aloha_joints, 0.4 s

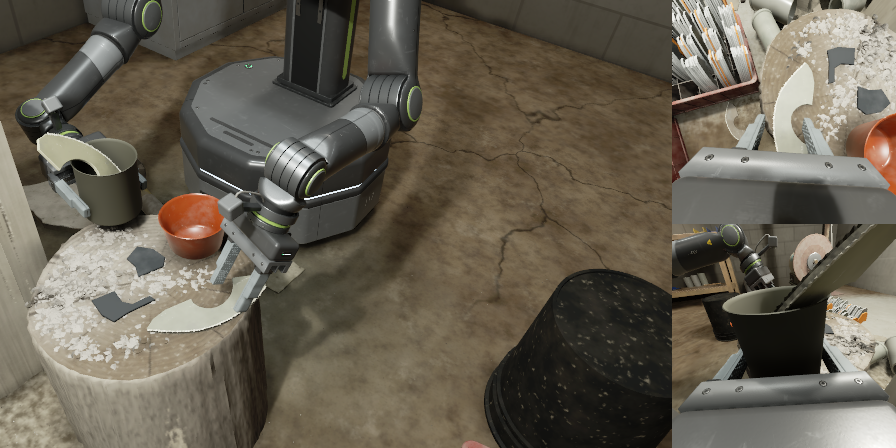R joints 29 -3 44 85 -69 75, 573 43 363, 17 97 -17, 99 -17 0, 94. L joints 18 20 81 -151 71 -18, 604 314 345, 47 -16 -87, -32 -95 0, 54. Torso joints 304. Camera 1027 672 989, -67 -32 -67, -52 85 11
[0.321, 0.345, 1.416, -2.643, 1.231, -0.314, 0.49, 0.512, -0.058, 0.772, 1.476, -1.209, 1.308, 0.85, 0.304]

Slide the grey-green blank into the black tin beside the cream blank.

[0.349, 0.315, 1.304, -2.659, 1.154, -0.352, 0.42, 0.511, -0.058, 0.774, 1.476, -1.209, 1.308, 0.80, 0.304]
